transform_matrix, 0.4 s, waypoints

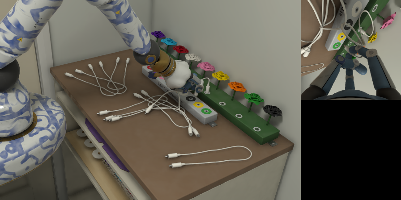R 618 -127 951, 74 -2 -67, 67 5 74, 17, tips 0 29 101, 10 -2 143, -10 -1 143. Base. Camera -67 -922 1585, 45 70 -55, 85 -52 4
matrix: -0.020 0.674 0.739 0.618 0.998 0.053 -0.022 -0.127 -0.054 0.737 -0.674 0.951; gripper: 0.017; thumb: 0.000 0.029 0.101; index: 0.010 -0.002 0.143; middle: -0.010 -0.001 0.143
base: 0.000 0.000 0.000

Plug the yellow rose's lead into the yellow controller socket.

matrix: -0.004 0.654 0.756 0.633 1.000 -0.006 0.011 -0.125 0.012 0.756 -0.654 0.935; gripper: 0.015; thumb: 0.000 0.028 0.102; index: -0.009 -0.004 0.132; middle: 0.008 -0.003 0.133
